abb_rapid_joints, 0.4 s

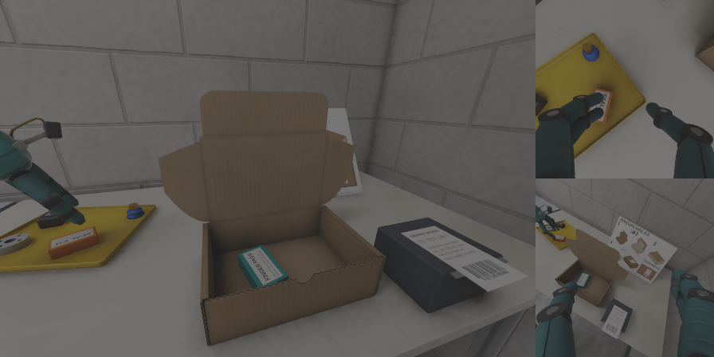R joints 45 101 5 134 99 -62 103, 398 -226 440, 72 38 -59, 63 -70 32, 126, tips 0 -75 146, 12 74 147, -12 74 147. L joints 81 84 -88 100 -80 44 -97, 513 339 105, 32 -25 -92, -60 -80 1, 58, tips 0 38 145, 12 -37 146, -12 -37 146. Torso joints 481. Base. Camera 201 -2 276, 94 -2 -35, -2 -100 0
T_ROB_R: MoveAbsJ [45.3,101.5,5.4,134.4,98.7,-62.4,103.3], vmax, fine, tool0;
T_ROB_R: g_MoveTo 126.1;
T_ROB_R: Set_thumb [0.0,-74.9,145.6];
T_ROB_R: Set_index [11.5,73.7,146.7];
T_ROB_R: Set_middle [-11.5,73.7,146.7];
T_ROB_L: MoveAbsJ [81.0,84.3,-88.3,99.7,-80.2,44.2,-97.3], vmax, fine, tool0;
T_ROB_L: g_MoveTo 58.4;
T_ROB_L: Set_thumb [0.0,38.4,145.3];
T_ROB_L: Set_index [11.5,-37.2,146.4];
T_ROB_L: Set_middle [-11.5,-37.2,146.4];
Set_torso [481.1];
Set_base [0.0,0.0,0.0];

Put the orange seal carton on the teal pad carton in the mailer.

T_ROB_R: MoveAbsJ [45.2,101.4,5.5,134.4,98.7,-62.5,103.3], vmax, fine, tool0;
T_ROB_R: Set_index [11.5,73.6,146.8];
T_ROB_R: Set_middle [-11.5,73.6,146.8];
T_ROB_L: MoveAbsJ [76.2,85.0,-83.1,86.5,-65.4,50.6,-128.8], vmax, fine, tool0;
T_ROB_L: g_MoveTo 59.1;
T_ROB_L: Set_thumb [0.0,38.6,145.3];
T_ROB_L: Set_index [11.5,-37.4,146.4];
T_ROB_L: Set_middle [-11.5,-37.4,146.5];
Set_base [0.1,0.0,0.0];
